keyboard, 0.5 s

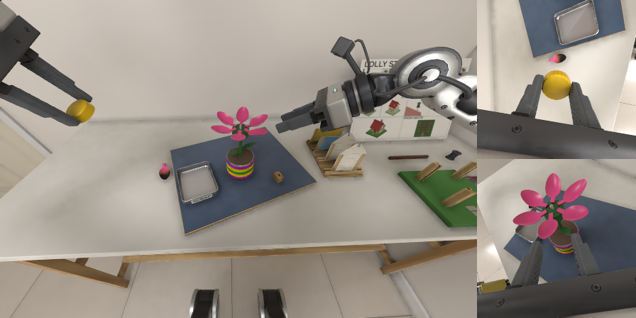R 105 198 314, -76 58 30, 42 8 91, 40. L -265 123 240, 20 90 38, -9 40 -91, 36. Base. Head 0 45. Camera 420, 0 71 71, 100 0 0

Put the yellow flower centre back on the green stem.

R> d4 f33 w18 i7 q8 j17 L> d80 f20 w34 k8 q6 j2 x10
